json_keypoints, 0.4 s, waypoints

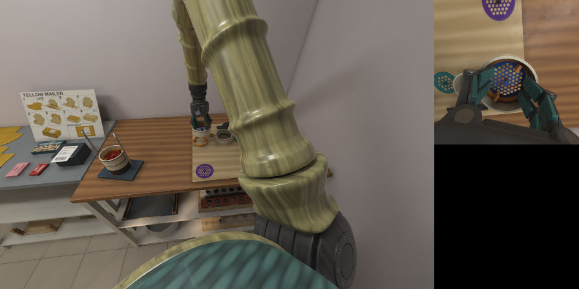R 676 -482 158, 0 -1 -100, 88 48 0, 68. Base. Head -44 43. Camera 110 -56 677, 53 -51 -68, -69 -72 0
{"arm": {"points": [676.0, -481.0, 278.1, 637.6, -502.5, 158.2, 714.5, -460.7, 158.0]}, "base": [0.0, 0.0, 0.000], "head": [-0.767, 0.751]}

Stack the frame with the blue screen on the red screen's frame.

{"arm": {"points": [756.9, -353.5, 292.1, 720.7, -378.0, 171.8, 794.5, -328.8, 172.3]}, "base": [-0.1, 0.0, 0.000]}
